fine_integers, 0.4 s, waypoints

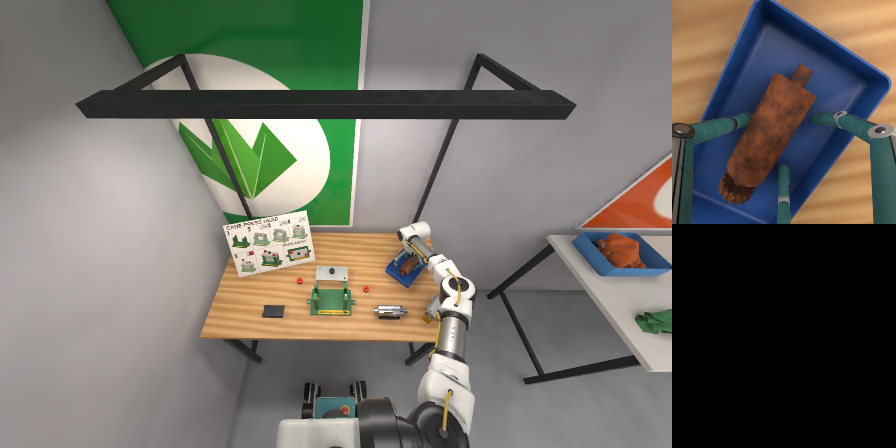R 707 -405 16, 0 0 -100, 70 71 0, 82, tips 0 -48 200, 40 23 199, -41 23 200. Base. Camera 61 -10 1110, 66 -1 -76, -2 -100 0
70713,-40544,1625,11962,29029,-57,8194,0,-4826,19994,4018,2347,19933,-4115,2334,19962,0,0,0

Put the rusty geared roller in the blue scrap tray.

69819,-40837,8107,11969,29019,-80,8744,0,-5015,19873,4324,2556,19934,-4323,2527,19941,-9,2,0
